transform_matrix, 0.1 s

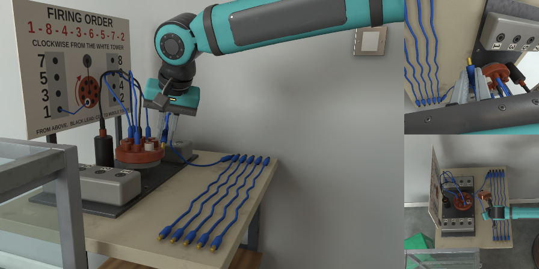R 693 -342 977, 23 -40 -89, 97 13 19, 13. Camera 571 387 1142, 5 -97 -22, -100 -5 0
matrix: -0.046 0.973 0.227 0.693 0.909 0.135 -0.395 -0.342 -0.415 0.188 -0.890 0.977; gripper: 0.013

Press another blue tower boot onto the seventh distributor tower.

matrix: -0.105 0.960 0.260 0.706 0.808 0.235 -0.541 -0.402 -0.580 0.153 -0.800 0.964; gripper: 0.000
